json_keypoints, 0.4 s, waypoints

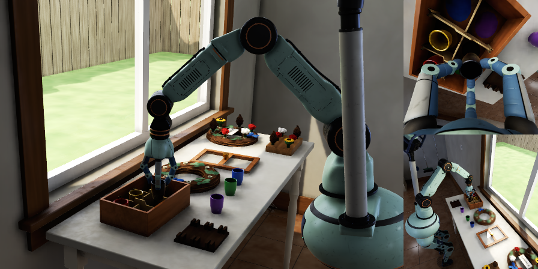R 490 155 120, 2 -1 -100, -100 6 -2, 38, tips 0 -26 147, 24 14 146, -23 14 146. Base. Camera -176 1378 716, 38 -88 -30, -91 -41 4
{"arm": {"points": [488.0, 156.4, 239.9, 519.1, 153.5, 120.4, 461.1, 157.0, 119.4], "thumb": [0.0, -26.1, 146.5], "index": [23.9, 14.0, 145.9], "middle": [-23.5, 13.9, 145.8]}, "base": [0.0, 0.0, 0.000]}

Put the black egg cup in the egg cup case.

{"arm": {"points": [487.0, 158.2, 196.8, 512.2, 154.0, 77.6, 469.3, 156.6, 76.2], "thumb": [0.0, -16.1, 142.7], "index": [13.7, 6.3, 141.9], "middle": [-12.5, 7.9, 141.5]}, "base": [0.0, -0.2, 0.000]}
